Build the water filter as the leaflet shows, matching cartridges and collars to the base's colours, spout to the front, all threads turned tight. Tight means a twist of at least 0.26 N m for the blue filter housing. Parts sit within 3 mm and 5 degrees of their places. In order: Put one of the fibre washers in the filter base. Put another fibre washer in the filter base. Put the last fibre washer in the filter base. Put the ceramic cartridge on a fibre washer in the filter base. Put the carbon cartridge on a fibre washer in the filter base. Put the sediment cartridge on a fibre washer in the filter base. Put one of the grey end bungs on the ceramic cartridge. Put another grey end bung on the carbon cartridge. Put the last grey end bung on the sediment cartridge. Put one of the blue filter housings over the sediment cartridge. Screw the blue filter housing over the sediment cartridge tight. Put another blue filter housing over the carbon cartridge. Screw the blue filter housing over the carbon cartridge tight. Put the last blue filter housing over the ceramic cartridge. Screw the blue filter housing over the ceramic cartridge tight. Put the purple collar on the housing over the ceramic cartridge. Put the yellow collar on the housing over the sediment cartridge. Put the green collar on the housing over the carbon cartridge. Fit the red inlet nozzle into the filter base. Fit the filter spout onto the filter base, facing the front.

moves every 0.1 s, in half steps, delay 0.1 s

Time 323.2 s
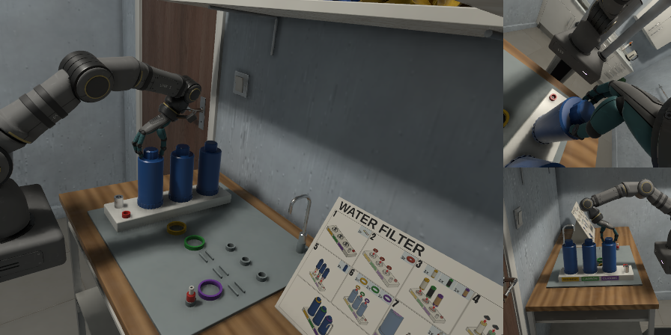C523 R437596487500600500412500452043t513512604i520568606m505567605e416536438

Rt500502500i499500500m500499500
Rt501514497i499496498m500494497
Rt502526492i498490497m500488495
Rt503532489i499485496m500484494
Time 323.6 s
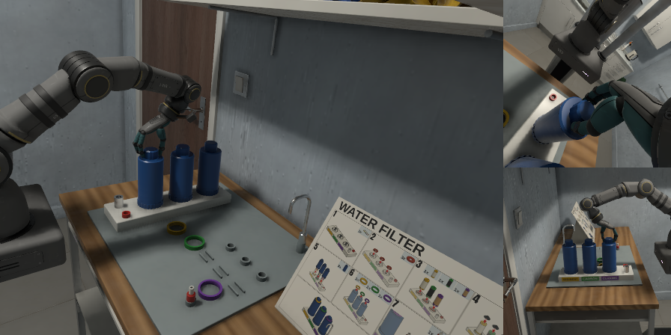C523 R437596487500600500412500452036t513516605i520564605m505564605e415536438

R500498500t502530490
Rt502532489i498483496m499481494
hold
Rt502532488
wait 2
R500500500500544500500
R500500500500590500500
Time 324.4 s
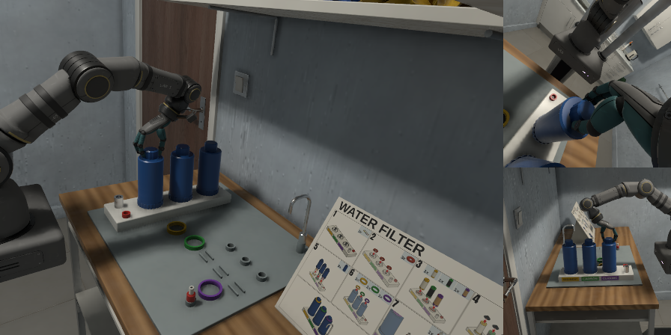C523 R437596487500600500412500452034t513517604i520563605m505564605e415536439

R499500498500626500500
R498498501500634500500
R498498501500636500500
R498498501500636500500
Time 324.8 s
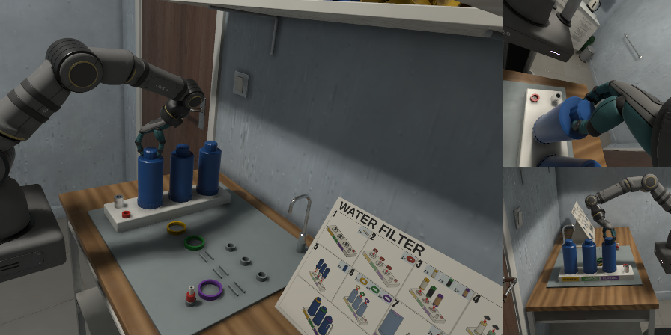C523 R437596486500600499402500520034t513517604i520563605m505564605e414529430

R500500500500636500500
R501500502500636500500
R501500502502634499500
R501500502502634499500
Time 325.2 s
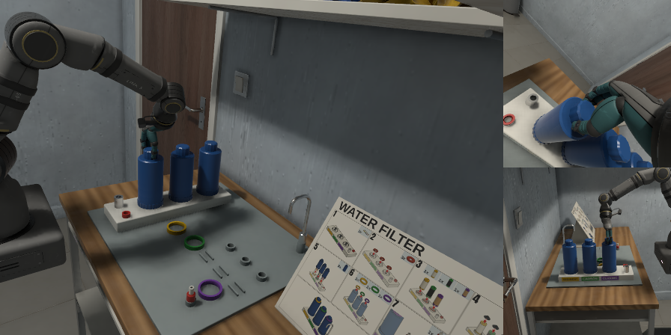C523 R437596486500600499448501585034t513516604i520562605m505563605e401518420

R503500501500634500500
R503500501500632500500
R502500499500614500500
R502500499500592500500
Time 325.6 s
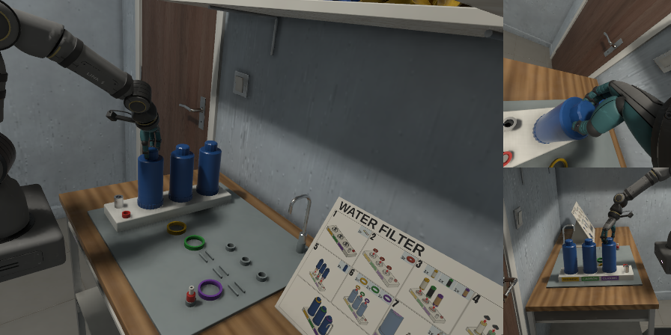C523 R436596487500600499524501597034t512516604i520562605m505563605e384512415

R502500499500576500500
R502500499500568500500
R502500499500568500500
R502500499500568500500
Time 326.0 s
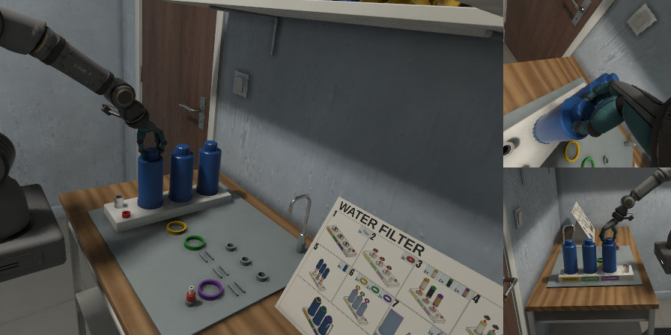C523 R436596487499600500565501576034t512517604i520562605m505564605e377512413

R502500499499570498500
R502500499497574499500
R504500498497594499500
R504500498498616501500
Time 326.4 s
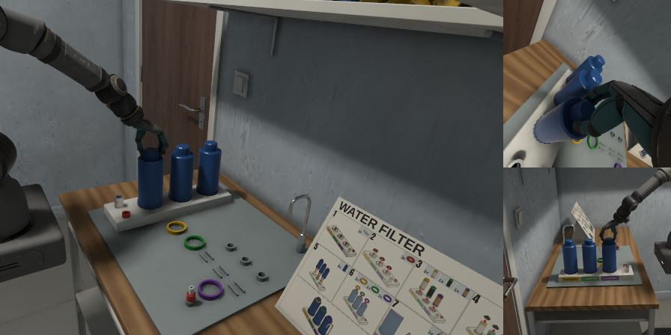C523 R436596487499600500591501542034t512517604i520563605m505564605e377512414

R504498498499632498500
R504498498499636498500
R504500498497638499500
R504500498497638499500
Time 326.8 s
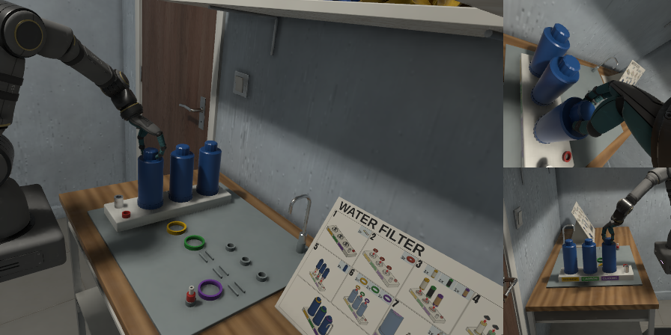C523 R437596487499600501595501469034t512517604i520563605m505564605e389515422

R503500497498638501500e572564582
R501500497498626501500t503524493i499489498m500487496
R501500497498586501500t501507499i500497500m500496499
Rt500499500i500501500m500501500
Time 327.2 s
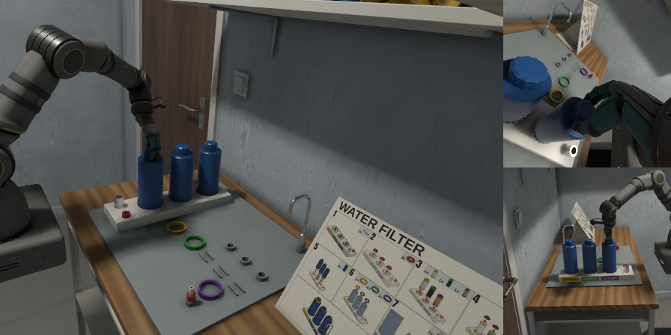C523 R437596487500600500544500410034t512517604i520563605m505564605e402525436

Rt500499500i500501500m500501500
Rt500499500i499502500m500502500
Rt500498500i499502500m500502500
Rt500493500i500506500m500506500
Rt500490500i500509500m500507500
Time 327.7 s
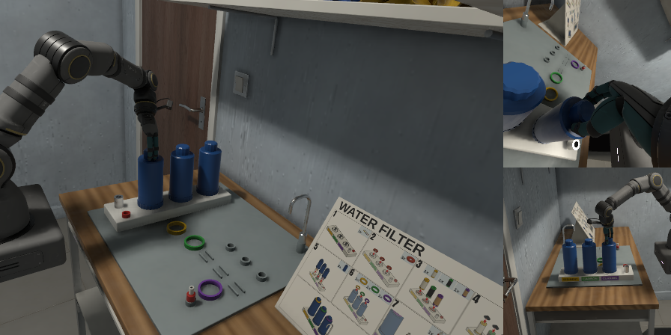C523 R437596487500600500535500406040t512514604i520565605m505567606e404528439

Rt501493500i500507500m500504500
Rt501497500i500502500
R501498497500490500500t501500500i500499500
R502498499500452500500t500501500
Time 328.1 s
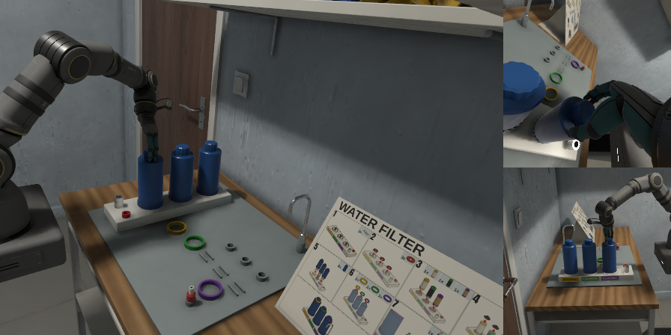C523 R437596487500600500535500406054t513506605i520573605m505572606e404527439

R500498500500408500500
R500498500500378500500
R499498498500366500500
R499498498500366500500
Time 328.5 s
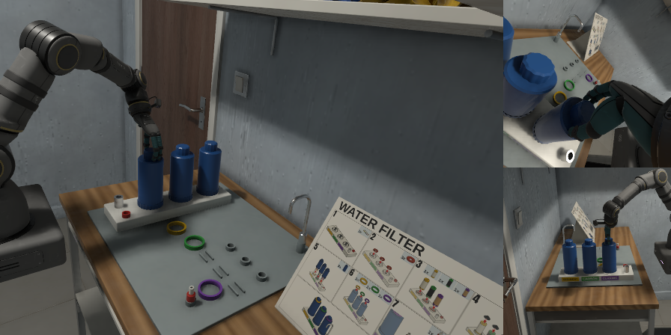C523 R437596487500600500571500429053t513507605i520572605m505572606e399522433

R498500496500364500500
R499500498501364502500
R499500498501370502500
R500498500503388501500
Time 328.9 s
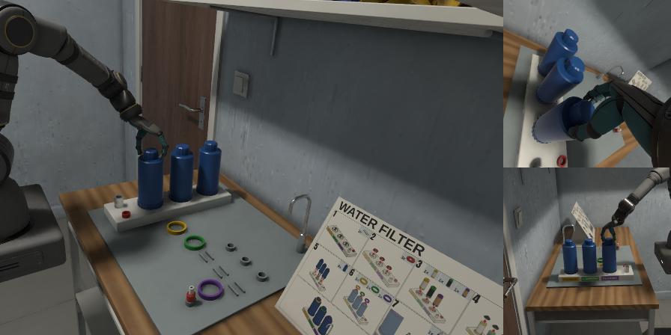C523 R437596487499600499600501503053t513507605i520572605m505572606e385513419

R502498499502410499500
R503498501502424499500
R503498501502430499500
R504498500502430499500
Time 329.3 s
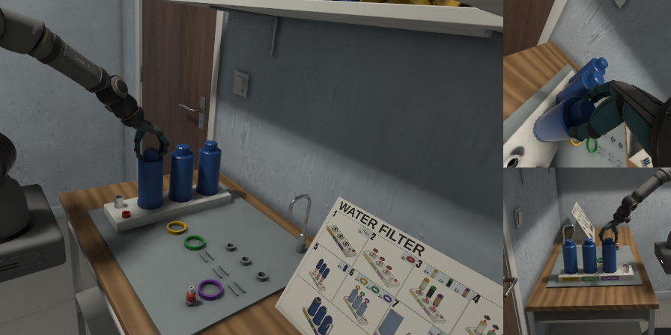C523 R436596487499600499581501558053t513507605i520572605m505572606e377512414

R504498500502432499500
R504498500500432500500
R501500502500424500500
R500498500500404500500
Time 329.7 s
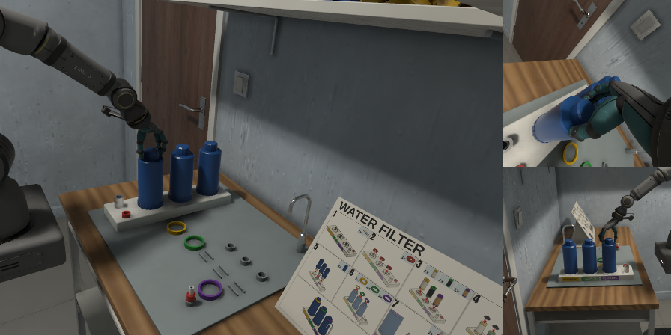C523 R437596486500600499552501586053t513507605i520572605m505572606e379512413

R501498502503382501500
R503498501503368501500
R504500500503364501500e606532529
R504500498502364499500
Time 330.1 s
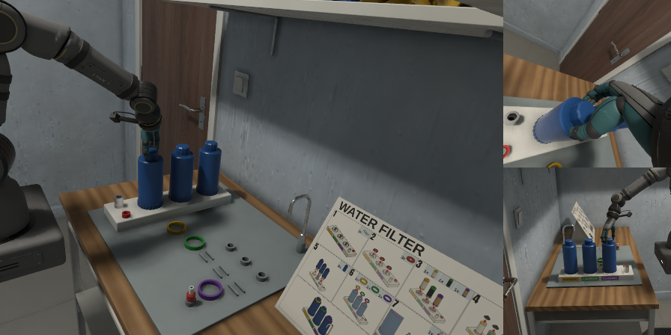C523 R436596487500600499491501600053t513507605i520572605m505572606e389514416

R503500497501364502500
R503500497501364502500
R501500497500364500500
R502500499500366500500
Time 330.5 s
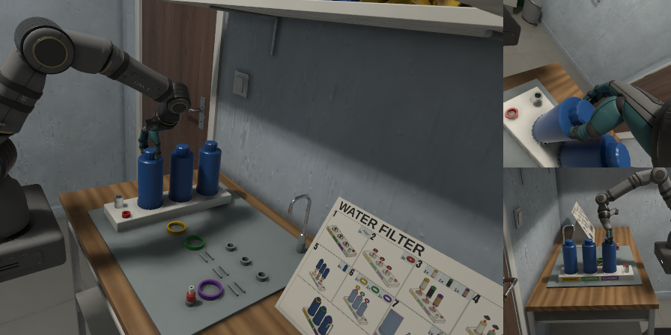C523 R437596487500600500421500562053t513507605i520572605m505572606e407522422

R502500499500366500500
R502500499498366501500
R503500501498378501500
R500498500498420501500
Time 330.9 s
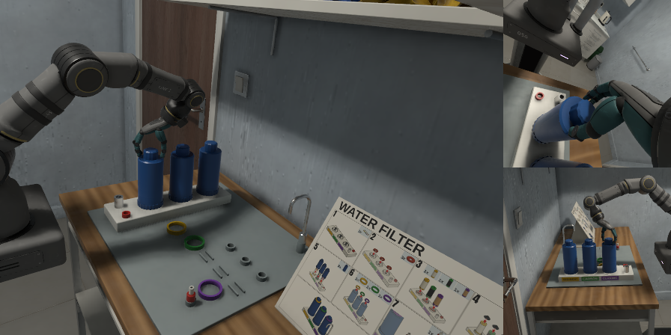C523 R437596486500600500401500485053t513507605i520572605m505572606e416533433

R500498500500462500500
hold
Rt500504500i500496500m500496500
Rt500509500i500491500m500490500
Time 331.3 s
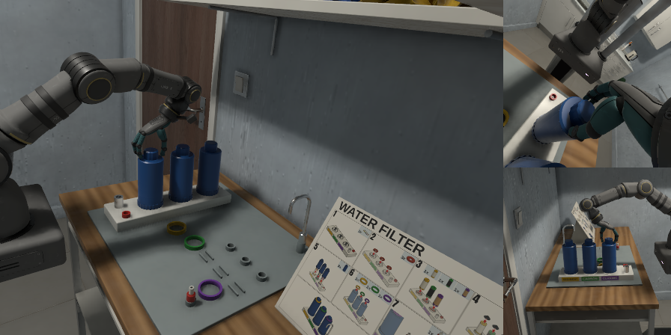C523 R437596487499600500412499452053t513507605i520572605m505572606e417537438

Rt500512500i500488500m500488500
Rt500511500i500488500m500488500
Rt500504500i500499500m500498499
Rt501513497i499494498m500493497
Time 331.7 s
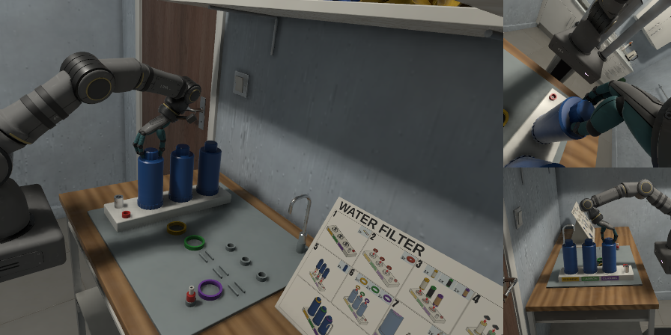C523 R437596487500600500412500452037t513514605i520563606m505564606e416537438

Rt502526493i498488497m500488495
Rt503532489i498483496m500483494
R502498499500512500500
R501498497500552500500t502533488i498481495m500481493
R499498498500592500500
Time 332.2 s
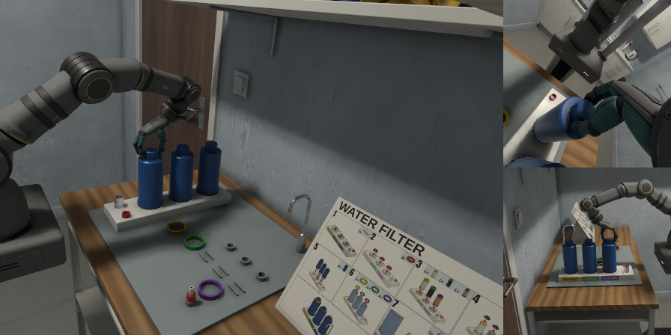C523 R437596487500600500412500453034t513516604i520563605m505563605e416537438

R499498498500622500500t503532488
R500498500500626500500
R500498500500610500500
R500498500500592500500
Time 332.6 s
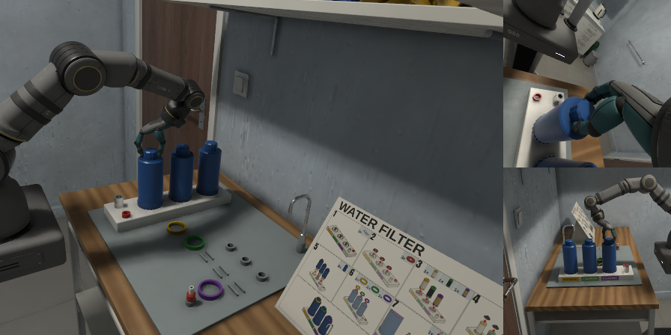C523 R437596486500600500401500512034t512516604i520562605m506563605e415530429

R502498499500580500500
R502498499500576500500
R502498499500576500500t507533488i498483496
R503498501500576500500
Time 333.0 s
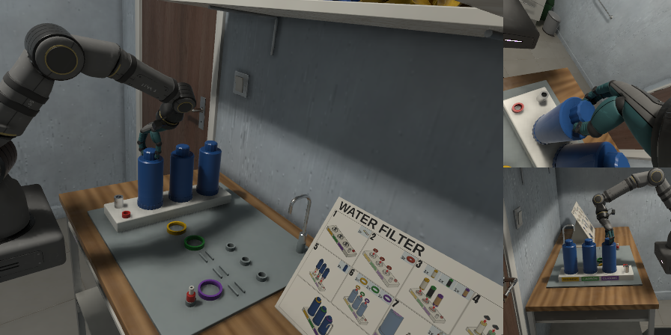C523 R437596486500600499420500560034t509516604i520561605m507563605e408522422

R503498501500576500500
R503498501502570499500t512534488i497485496m497481493
R504498500501548497500t515534488
hold
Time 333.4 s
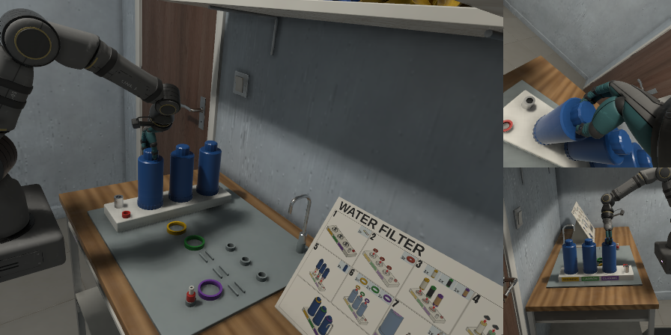C523 R436596486499600500453500588033t504516604i522559605m507563605e399517418

Rt518534488
hold
Rt519534487
R504498500500506500500
R504498500500518500500t520534487i495485495
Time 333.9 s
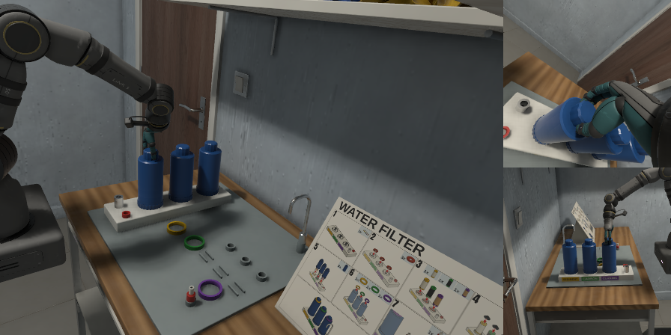C523 R436596486500600500462500593032t505517604i523560605m506563605e396516417

R504498500500526500500
R504498500499524498500t521534486i495484495m498480493
hold
hold
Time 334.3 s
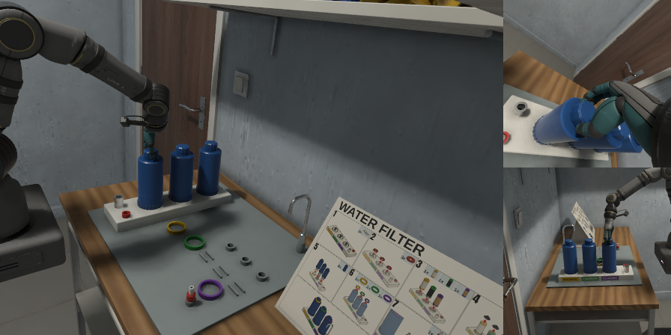C523 R436596486500600500472500596032t505517604i522560605m505563605e394515417

hold
Rt515524494i497489497m500487496
Rt504506500i499497500m500497500
Rt500499500i500501500m500501500
Rt500499500i499502500m500501500
Rt501498500i499502500m500502500
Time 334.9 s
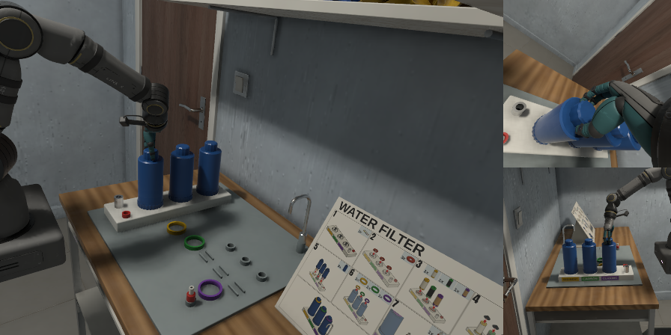C523 R436596486500600500474500597036t505515604i523562605m505565606e393515416

Rt501498500i499501500m500502500
Rt502492500i499505500m500506500
Rt504491500i499510499m500509499
Rt505494500i497511499m500507499
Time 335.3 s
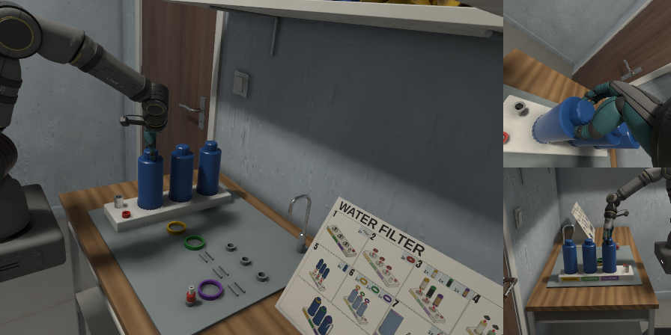C523 R437596486500600500475500597044t506510604i522566605m505569606e393515416

Rt505498501i498505500m500502500
R500494500i499500500m500498500
R500476500
R505458496t501496500i500503500m501503500
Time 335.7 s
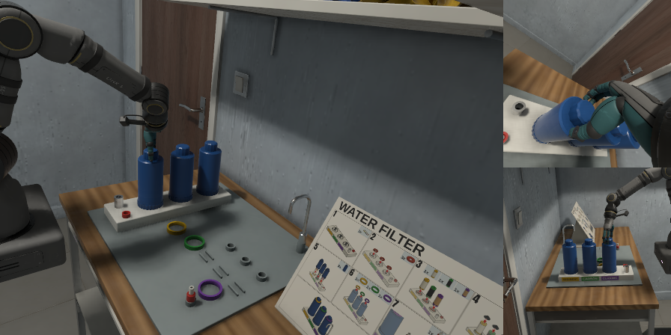C523 R437596486500600500475500597054t511506605i520573605m505573605e393515416

R517444478500502500500t501491500i500508500m501508500
R533446455500504500500t501492500
R555466424500506500500m500505500
R569492403501508502500
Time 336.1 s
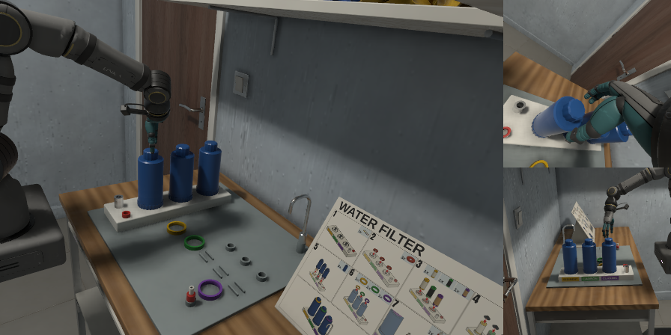C523 R440587482500600500476500597068t512499605i520580605m506579605e390514415

R577516391
R579532390500506500500
R579548394
R576558398498504501500
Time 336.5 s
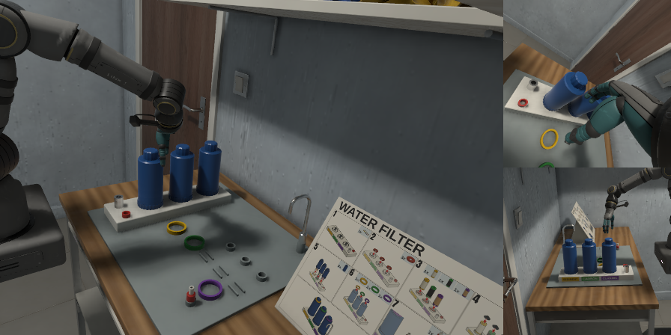C523 R453590464500600500480500598070t513498605i520580605m506580605e393514412

R575566400
R573568401
R575566400499502498500
R575564400
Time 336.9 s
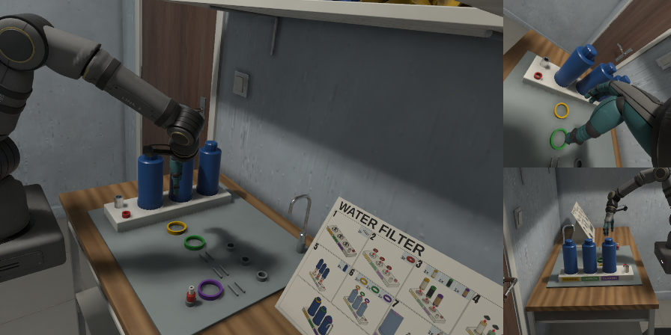C523 R465601446499600500481500598070t513498605i520580605m506580605e404518409

R577560400499504498500
R577560400
R577560400
R573564401
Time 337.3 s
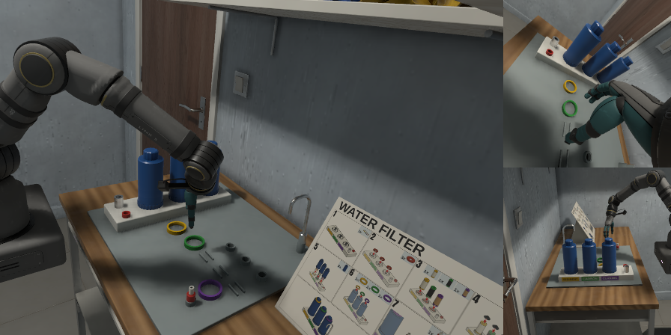C523 R479611429500600500483500598070t513498605i520580605m506580605e416526404

R571574407499502498500
R562584417
R550590435499504498500
R537590454
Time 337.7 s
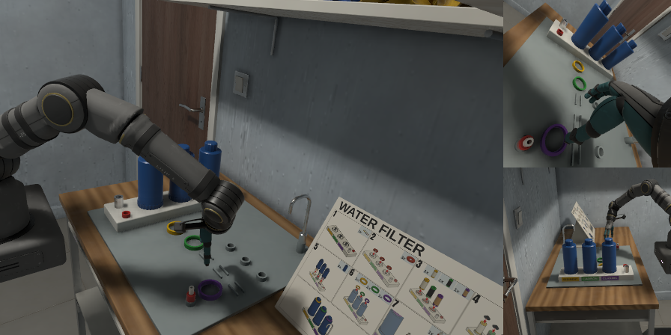C523 R490625413500600500483500599070t513498605i520580605m506580605e428540398

R521578473
R510560487
R505534496
hold
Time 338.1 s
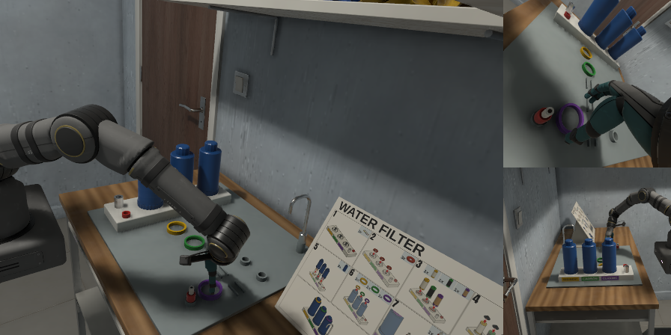C523 R494638408500600500485500599070t513498605i520580605m506580605e434552395

hold
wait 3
R498498501
hold
hold
